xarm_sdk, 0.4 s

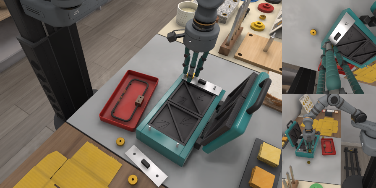R 593 68 88, 0 0 -100, 97 -26 0, 33. Base. Camera 748 -508 647, -35 54 -77, 84 55 1
arm.set_servo_cartesian([593.3, 68.4, 87.6, -180.0, -0.1, 74.9])
arm.set_gripper_position(221)
base.move(0.0, 0.0, 0.0)

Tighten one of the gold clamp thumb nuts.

arm.set_servo_cartesian([593.1, 68.3, 87.7, -180.0, -0.1, 119.3])
arm.set_gripper_position(128)
